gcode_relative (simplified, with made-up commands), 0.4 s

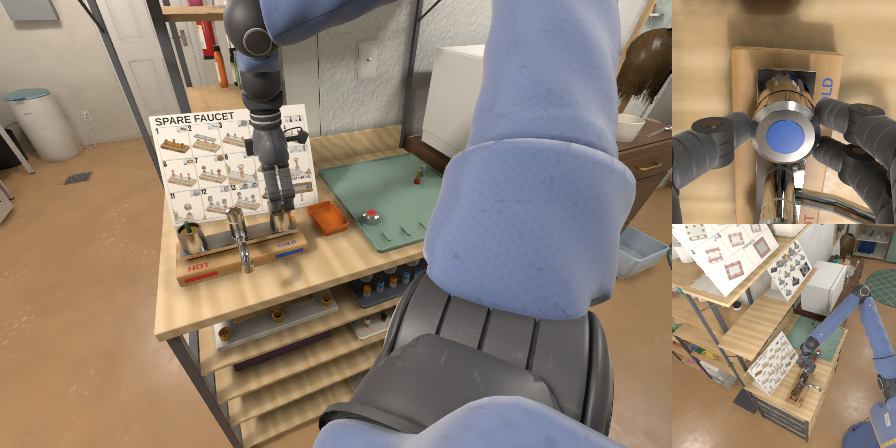R 548 -494 138, 0 0 -100, -83 55 0, 43, tips 0 -34 176, 15 31 178, -15 32 178. Base. Head -56 37. Camera 102 -79 522, 44 -66 -61, -83 -56 0

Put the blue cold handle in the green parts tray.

G91 G1 X0.2 Y0.3 Z3.2 A0.0 B0.0 C0.0 S23.4
M100 (thumb) 0.0 18.0 -6.0
M100 (index) 0.0 -15.4 -4.7
M100 (middle) 0.0 -15.9 -4.9
